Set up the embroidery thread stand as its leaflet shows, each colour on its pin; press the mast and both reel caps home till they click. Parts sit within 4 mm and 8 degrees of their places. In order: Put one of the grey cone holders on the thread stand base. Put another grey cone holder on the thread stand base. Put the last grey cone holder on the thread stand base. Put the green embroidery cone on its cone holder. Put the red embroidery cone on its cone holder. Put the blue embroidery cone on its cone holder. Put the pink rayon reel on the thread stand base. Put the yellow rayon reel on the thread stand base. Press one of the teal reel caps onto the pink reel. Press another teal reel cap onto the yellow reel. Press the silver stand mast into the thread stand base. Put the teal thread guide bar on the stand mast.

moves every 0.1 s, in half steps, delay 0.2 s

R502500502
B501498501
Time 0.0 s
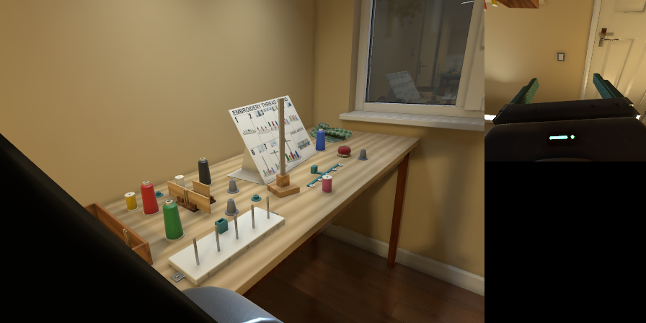C520 R406517242435507575426513434110e474432227

B502493503
B504486506
B507479508
R503498505 B510473511
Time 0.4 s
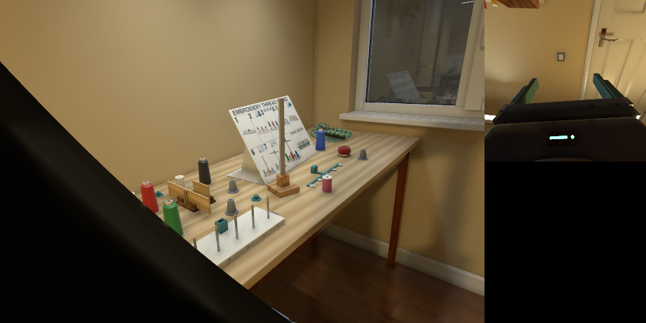C520 R408517243434507575426513434110e476432229

B512467514
B514461517
B515455519
B517450521
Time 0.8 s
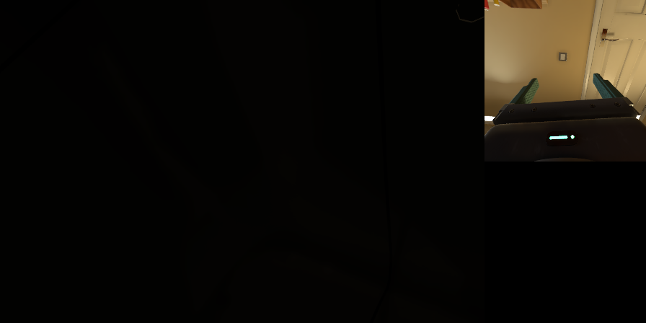C520 R420517249431507572429513431110e488432238

B519446523
B521443525
B522439526
B523436527
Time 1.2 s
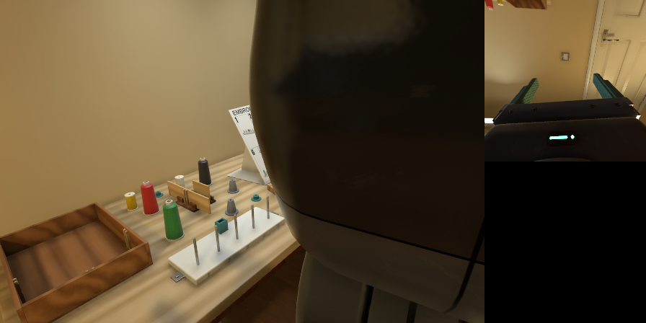C520 R438516260426507567434513426110e507432253

B524434528
B524433528
B524432529
B525432529
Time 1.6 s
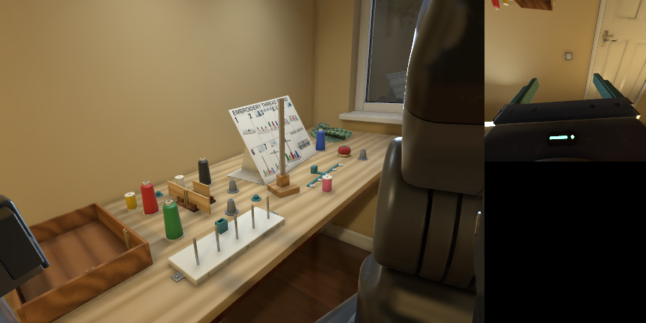C520 R459516274421507561440513421110e528432273

B525433529
B524435528
B522437527
B521440525
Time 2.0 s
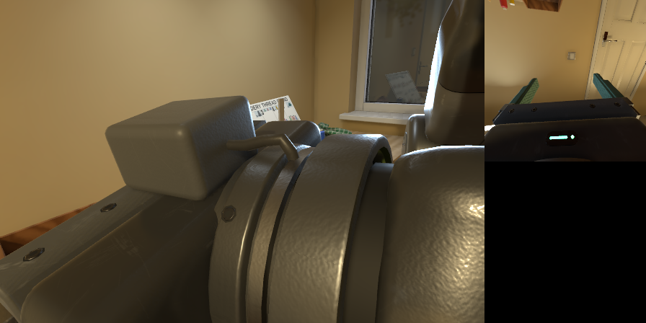C520 R480516291416507553448513416110e548432296

B520443524
B519447523
B518451521
B516456518
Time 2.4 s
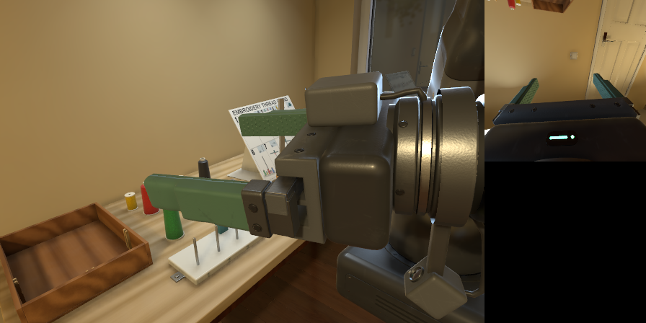C520 R496516307412507547454513412110e564432317

B513462516
B511468514
B509475511
B506481508
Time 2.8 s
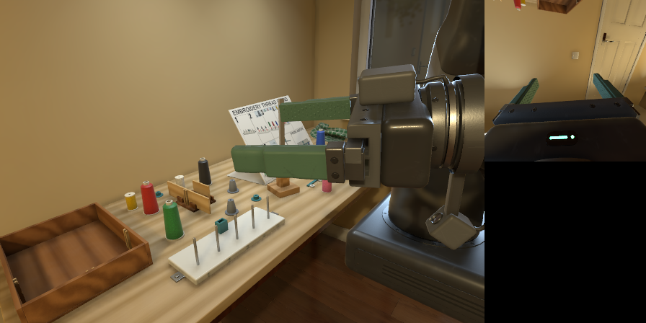C520 R507516320410507542459513410110e574432332

B504488505
B502494502
hold
hold
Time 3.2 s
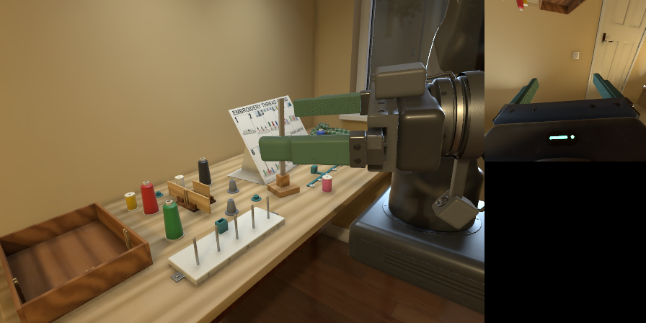C520 R510516323409507541460513409110e577432337

hold
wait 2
R499504504
R500514502e500516500
R500528502e502530502
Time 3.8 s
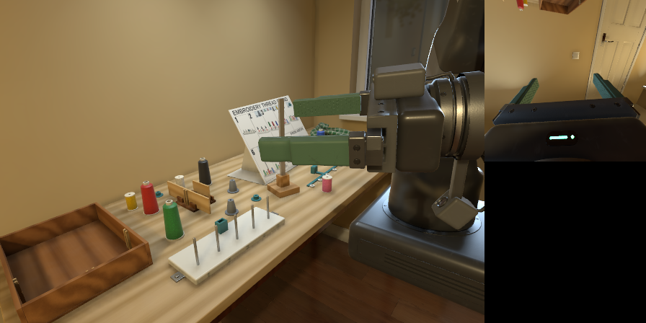C520 R509517323409507541460513409110e577432337

R501538504e502540502
R501546504e499544494
R500550502e498546489
R500546502e499544496
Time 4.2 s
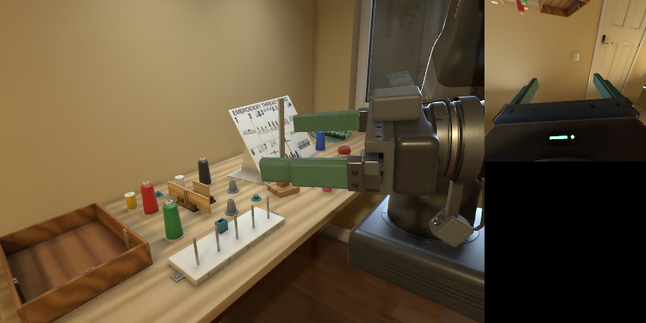C520 R510524323409507541460513409110e577440336

R499544504e498544498
R499542504e500542498
R500538502e502540502
R502538502e501540504
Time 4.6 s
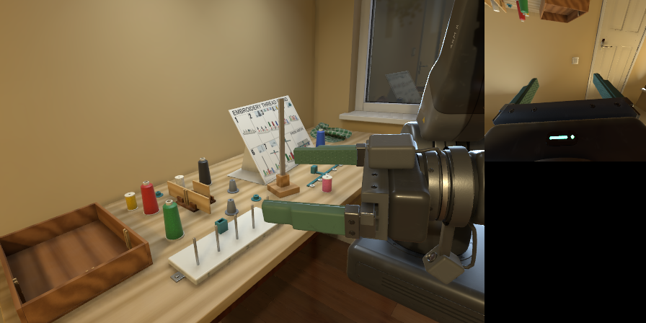C520 R509534323409507541460513409110e576450335

R502542502e500542500
R499542504e500542500
R499542504e500542500
R500540502e500540502
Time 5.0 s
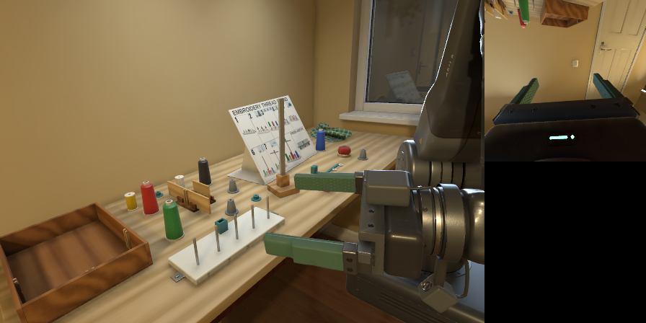C520 R510543322409507541460513409110e576459335

R500538502e502540502
R500538502e502540502
R501534504e503538507
R502524502e504532513
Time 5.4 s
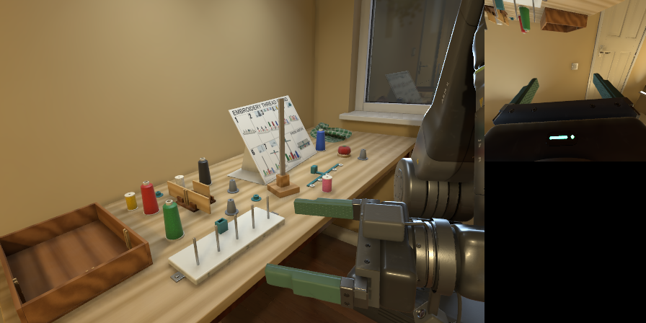C520 R509552323409507541460513409110e577468336

R500510502e502516511
hold
hold
hold
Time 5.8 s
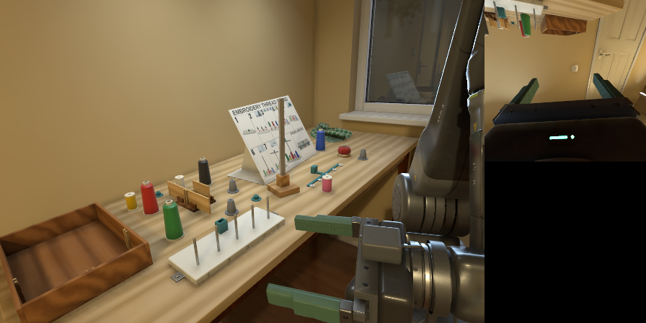C520 R509556322409507541460513409110e577472338

hold
R501490504496500501500
R501476506490502500500
R496460513482502501500
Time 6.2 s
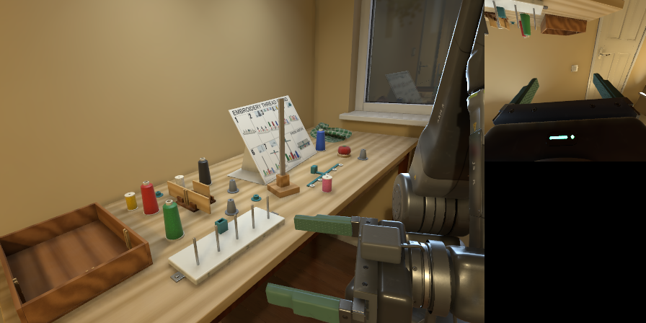C520 R509556322409507541460513409110e577472338

R492448523475504502460
R486450536469504503460
R480458549467506505460
R476470557465508504460
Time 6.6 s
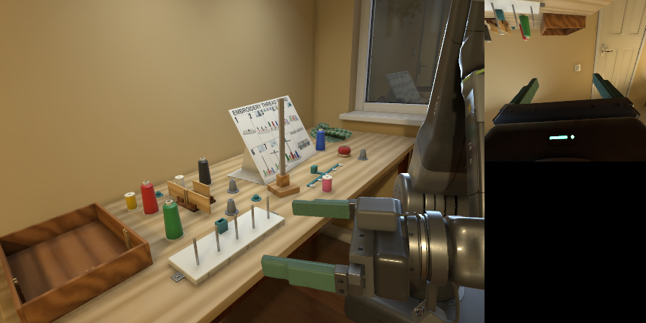C520 R508547326410512542458499409110e581467354

R476482561465508504466
R476494561465508504500
R476500559465508504500
R476504557465510504500
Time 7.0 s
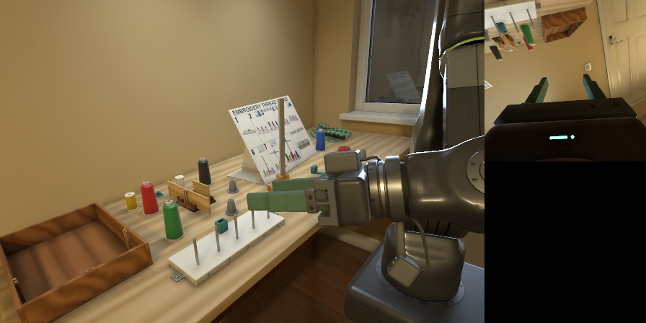C520 R503542338412521542453474415070e586465370

R476508557465510504500
R477510553467512505500
R479510551467512505500
R480512549467512503500
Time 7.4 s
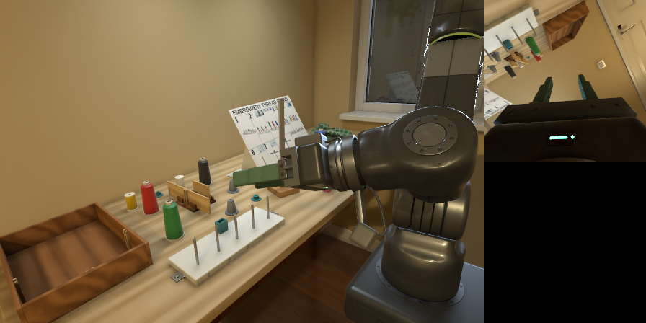C520 R497543350414529542449451429051e590464377

R482512550467514503500
R482510548467514505500
R482510548467514505500
R484512548467516503500
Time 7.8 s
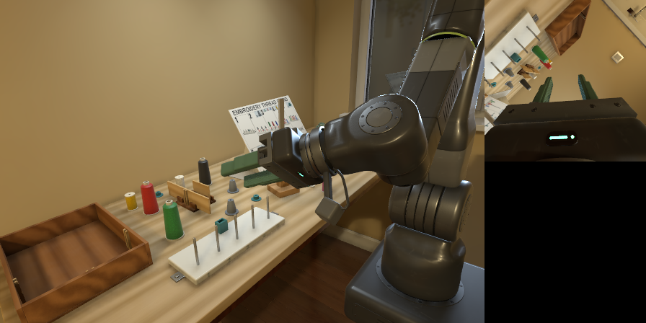C520 R493545361417538542444434449051e595465380

R484510548467516503500
R484510548469518505500
R486510548469518505500
R486510546469518503500
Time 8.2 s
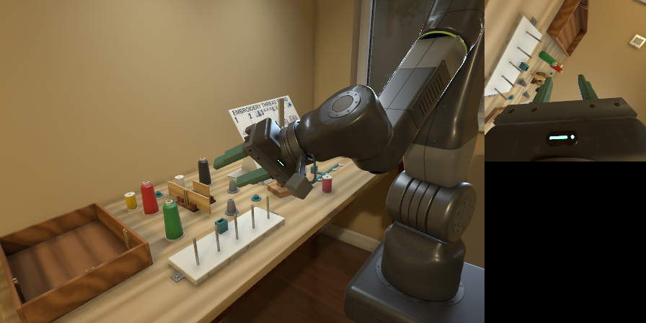C520 R489548372422546541442422477051e598465380

R486508546469520503500
R486510546471520503500
R490512547471520503500
R490510547471522503500
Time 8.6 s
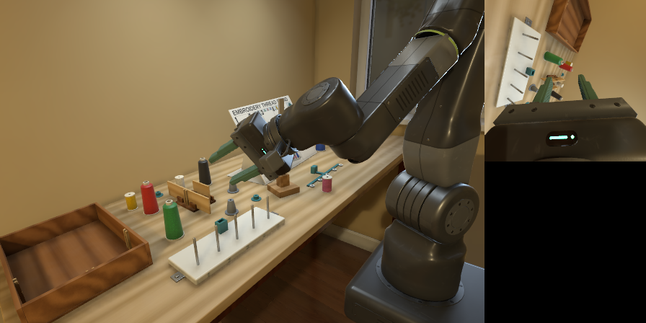C520 R486550381426553541442418501051e599465378

R490508547471522503500
R490510547471522503500
R492510547471522503500
R494510548473524504500
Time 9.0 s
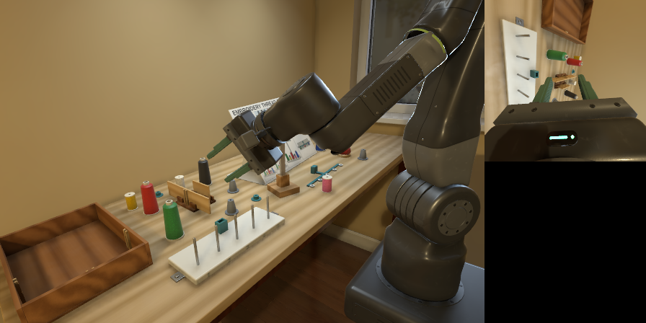C520 R484552391431561539447420529051e597465377

R494510548473524502500
R494510548473526502500
R496510548475526502500
R496508546475526502500
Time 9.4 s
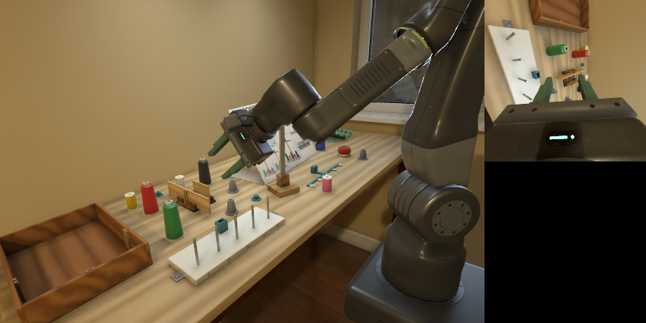C520 R482555402436568537455428554051e594465376

R496508548475526502500
R498510548475528502500
R498510548476528500500
R498508548478528500500
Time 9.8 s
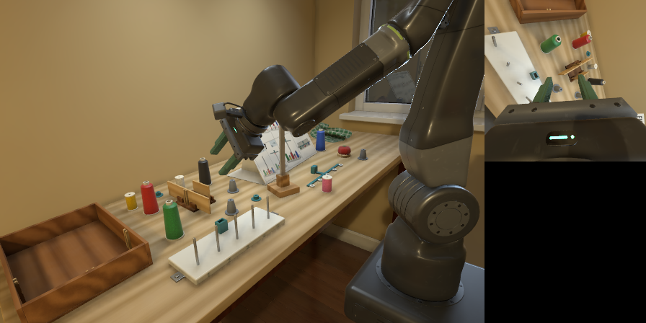C520 R481557412442574536469440574051e589464375

R500508551478530500500
R502510551480530501500
R502508551480530501500
R502508551480530501500
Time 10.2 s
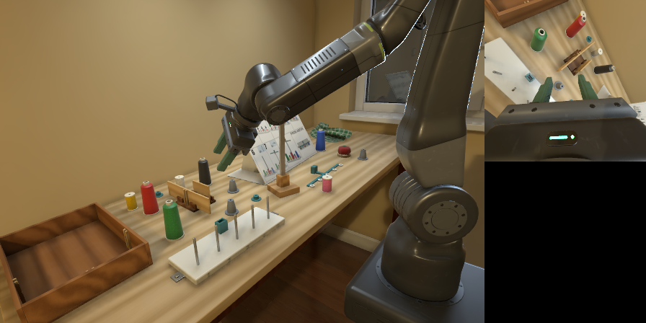C520 R481559423450580534487455588051e583465377

R504508551480530501500
R503510553480530501500
R503510555482532501500
R505510556484532499500
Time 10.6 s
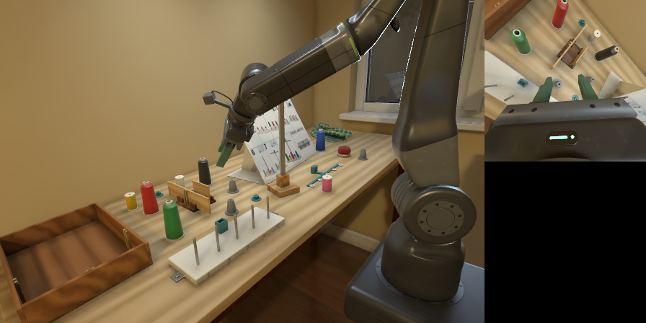C520 R481561434456584531508469595051e576465380

R507508556484532499500
R505510558482532499500
R505512558482532499500
R504514560484532497500
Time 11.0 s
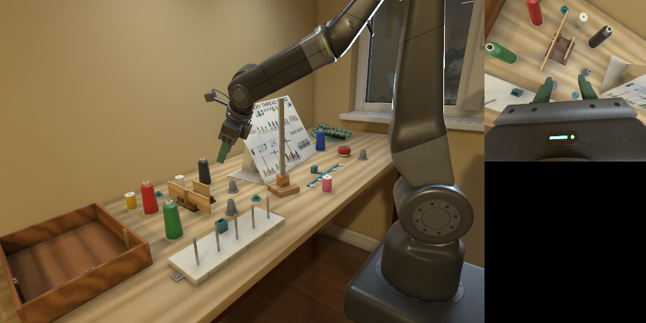C520 R482563446464589529531482593051e568467385

R506518562486534498500
R506522564486534498500
R506528564488534498500
R506538560488534498500
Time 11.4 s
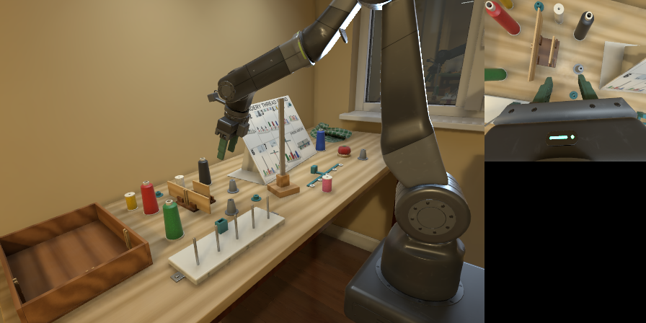C520 R482567460472592526554493584051e559470393

R505548554488532498500
R504552537492526499500
R503550517494520499500
R503536505
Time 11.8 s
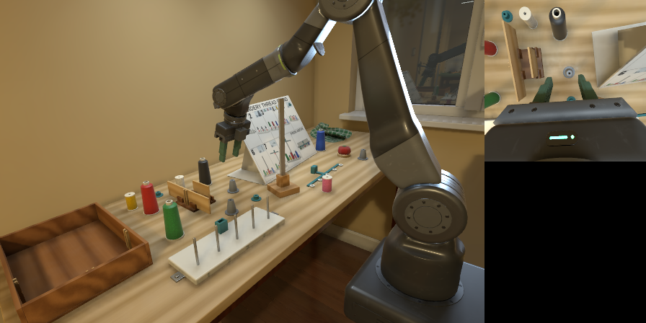C520 R483577472480595523572499569051e550475402

R502522500
hold
R500500498
hold
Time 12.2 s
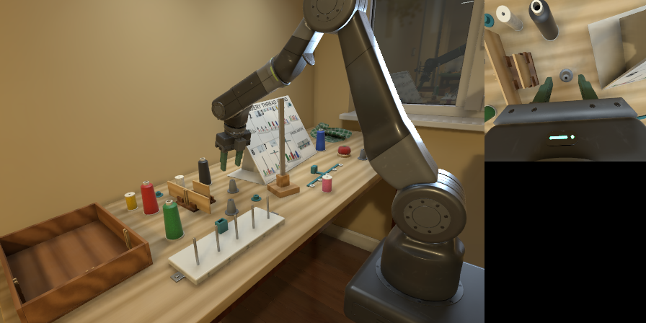C520 R484584474481596522577500564051e547477404

hold
R502498498500502500500
hold
hold
R501496496
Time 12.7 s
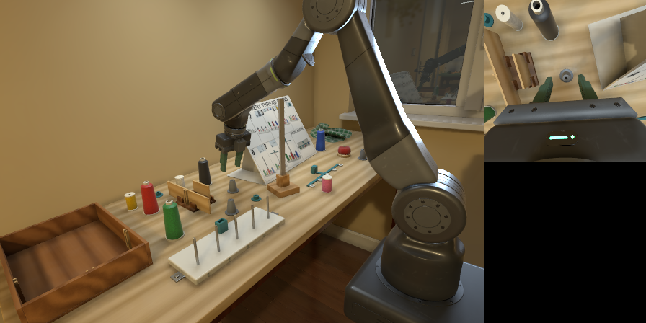C520 R484584474482596522577500564051e547477404

hold
hold
hold
hold
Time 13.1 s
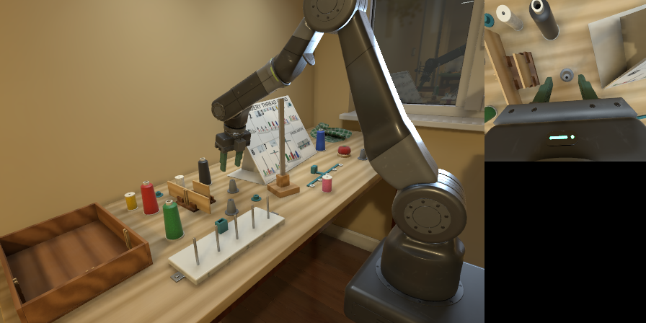C520 R483583473482596522577500564051e548477404

R502498498
R505498497
hold
R502498498
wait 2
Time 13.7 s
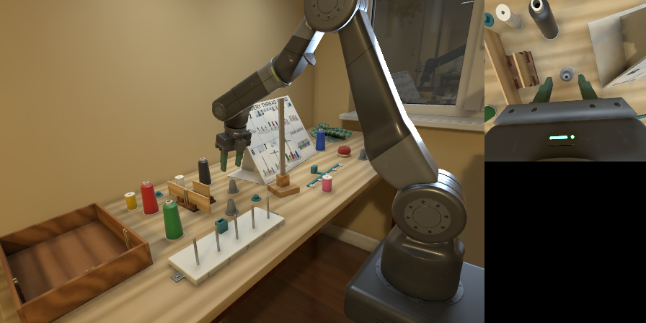C520 R484583473482596522577500564051e548477404

R502510500
R502526500
R502548500
R502562500
R502562500502500502500
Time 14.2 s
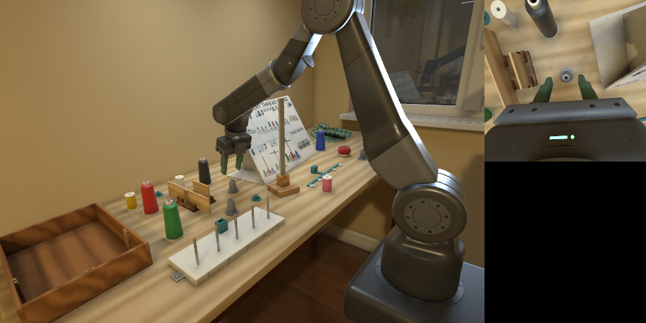C520 R484589473482596522577500564051e545478406

R502552498
R500534498
R500520498
R500508498
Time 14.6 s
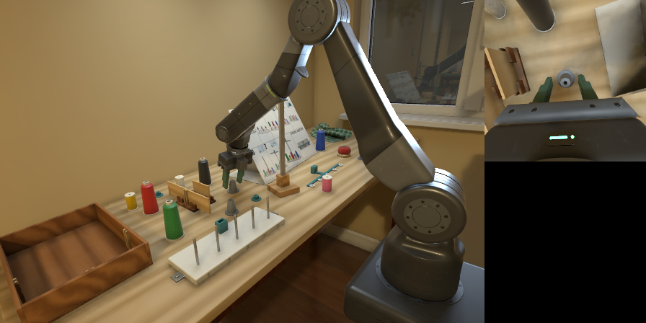C520 R484601473481595523577500563051e540482409

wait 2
R502498500500500500460
R502498500500500500460
R502498500500500500460
hold
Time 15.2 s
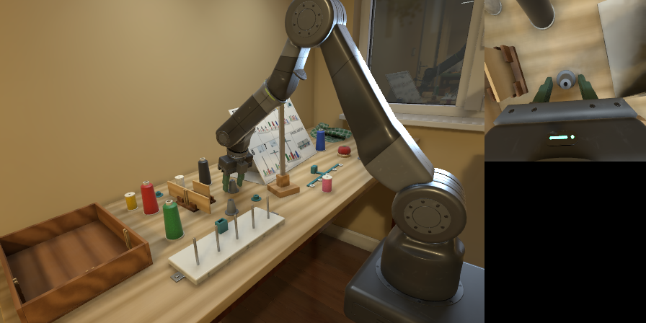C520 R484602473481595523577500563051e540482409

R500498498500500500460
R500498498500500500473
hold
hold
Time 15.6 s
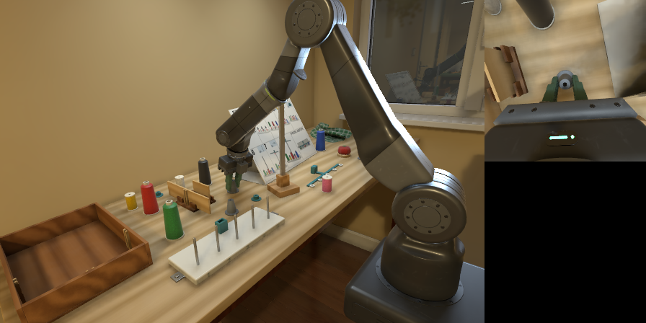C520 R484602473481595523577500564027e539482409

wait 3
R502488498
R503476496500498500500
R509460481500494500500
R518448464500492500500
R527444444500488500500
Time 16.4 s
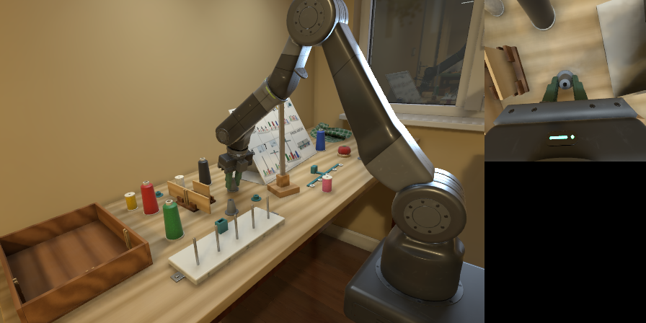C520 R484599473481595523576500564027e543480407

R534446429500484500500
R539452421500482500500
R540456419500482500500
R540460417500482500500
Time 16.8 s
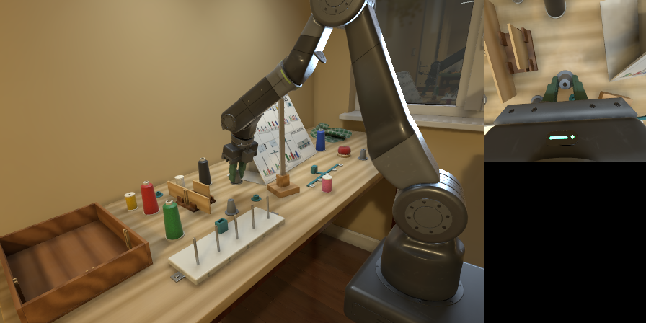C520 R490587460478595521570500572027e556472395

R540462415498480500500
R540464415498480500500
R540466417500480498500
R540470415500482500500
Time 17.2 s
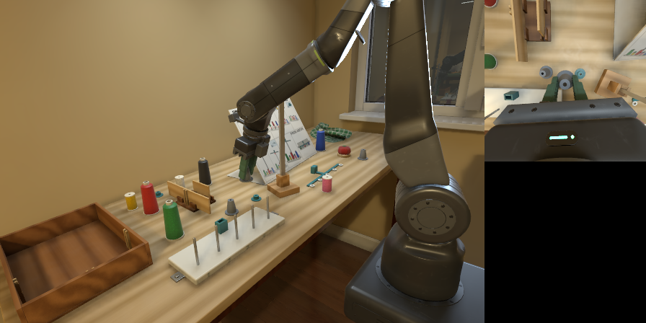C520 R499578442475595518558500581027e572466383

R540476417498484500500
R536490429498488500500
R527504446498490500500
R515516468
